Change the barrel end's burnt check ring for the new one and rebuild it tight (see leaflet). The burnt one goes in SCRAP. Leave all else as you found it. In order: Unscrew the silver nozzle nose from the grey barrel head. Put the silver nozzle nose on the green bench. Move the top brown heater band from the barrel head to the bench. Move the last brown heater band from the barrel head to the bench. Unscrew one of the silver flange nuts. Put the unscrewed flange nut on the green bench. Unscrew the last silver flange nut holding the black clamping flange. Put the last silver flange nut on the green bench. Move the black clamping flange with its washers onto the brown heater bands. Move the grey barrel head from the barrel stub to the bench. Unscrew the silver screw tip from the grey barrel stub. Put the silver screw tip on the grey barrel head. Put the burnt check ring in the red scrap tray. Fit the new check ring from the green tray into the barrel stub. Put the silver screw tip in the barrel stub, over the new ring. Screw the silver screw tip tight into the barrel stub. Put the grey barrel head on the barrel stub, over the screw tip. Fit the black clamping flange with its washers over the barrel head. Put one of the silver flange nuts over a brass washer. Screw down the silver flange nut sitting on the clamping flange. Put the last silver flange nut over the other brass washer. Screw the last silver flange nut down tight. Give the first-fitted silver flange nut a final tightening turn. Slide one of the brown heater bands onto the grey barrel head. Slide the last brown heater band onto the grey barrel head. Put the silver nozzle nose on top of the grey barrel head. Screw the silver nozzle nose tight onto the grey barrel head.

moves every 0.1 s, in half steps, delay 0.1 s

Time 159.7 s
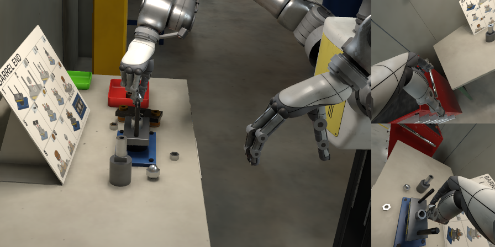C527 R479654583500600500465500406008t516533634i517566636m507549567r488547560e522577683 L549611449500600500599500514104t509510633i525388635m507387635r489387631e638619438

R505532504t502517495e490520494
R504516501t502517495
Rt502517495
R501498503t502517495
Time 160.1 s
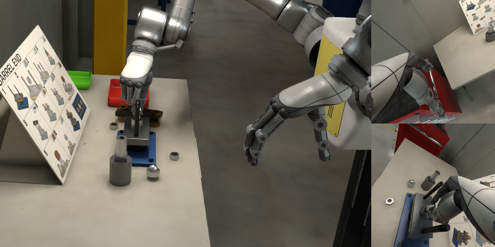C527 R479660583500600500468500405008t516533634i517566636m507549567r488547560e521579682 L549611449500600500599500514104t509510633i525388635m507387635r489387631e638619438

Rt502517495
Rt502517495
R503500503t502517495
R501504503t502517495
R501508503t502517495
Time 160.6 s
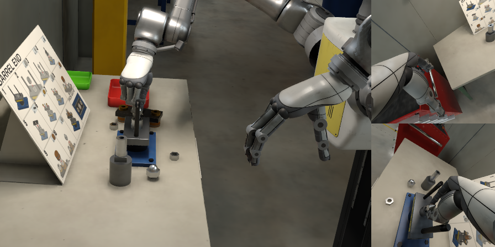C527 R479660583500600500468500405008t516533634i517566636m507549567r488547560e521580682 L549611449500600500599500514104t509510633i525388635m507387635r489387631e638619438

R502508501t502517495
R502504501t502517495
Rt502517495
Rt502517495
R503500503t502517494
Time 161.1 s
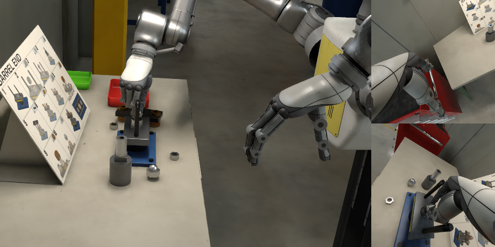C527 R479662583500600500468500405008t516533634i517566636m507549567r488547560e521580682 L549611449500600500599500514104t509510633i525388635m507387635r489387631e638619438

Rt502517494
R501500503500506500500t502517494
R501500503500528500500t502517495
R503500503500552500500t502517495
R503500503500566500500t502517495
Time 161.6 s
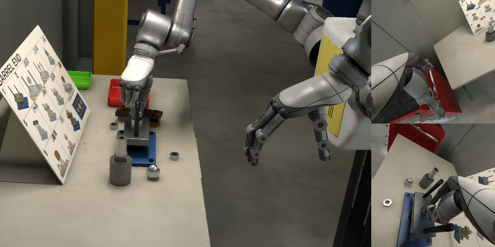C527 R479662583500600501450500413008t516533634i517566636m507549567r488547560e521580682 L549611449500600500599500514104t509510633i525388635m507387635r489387631e638619438

R501498503500568500500t502517495
R501496503497546501500t502517495
R501494503499520502500t502517495
R503492503t502517495
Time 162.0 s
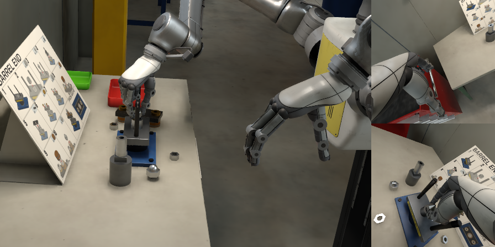C527 R479661583500600500424500434008t516533634i517566636m507549567r488547560e520583683 L549611449500600500599500514104t509510633i525388635m507387635r489387631e638619438

Rt502517495
Rt502517495
hold
Rt502514496i502486495
Rt501505499i501495499
Rt500499500i500501500
hold
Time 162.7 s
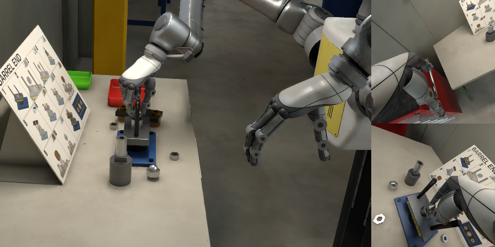C527 R479661583500600500424500434009t516533634i517567636m507549567r488547560e520583683 L549611449500600500599500514104t509510633i525388635m507387635r489387631e638619438

Rt500499500
R502500501t500499500i500500499
Rt500497500i500502500
Rt499494500i500507500m500500502r500499503
